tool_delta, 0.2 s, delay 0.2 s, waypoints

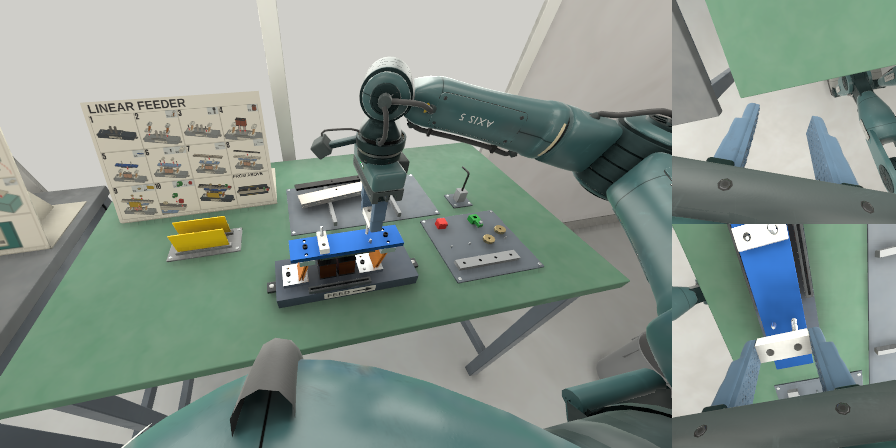R 64 316 339, 1 100 -1, -20 1 98, 45. L -463 263 133, -1 100 1, 97 1 -25, 45. Base. Head -11 45. Camera 496, 0 71 71, 100 0 0

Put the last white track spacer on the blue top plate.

R500500504500500499490 L500500500500500501500 B500501500 E501499
